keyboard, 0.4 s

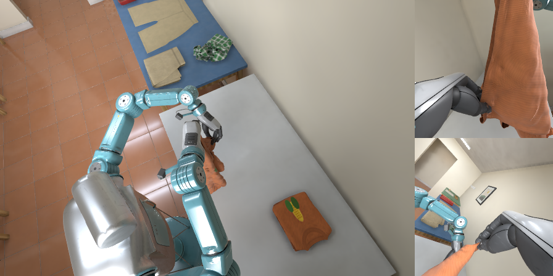R -124 688 378, 2 87 50, 4 -50 86, 0, tips 12 44 124, 21 47 124, 5 52 126. L -96 949 476, -6 91 -42, -91 12 39, 0, tips 13 -41 125, 22 -50 125, 3 -51 126. Base. Camera 2118, -11 88 46, 99 12 0

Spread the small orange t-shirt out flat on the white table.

R> d29 f5 s28 e10 L> d16 r33 w31 q11 l5
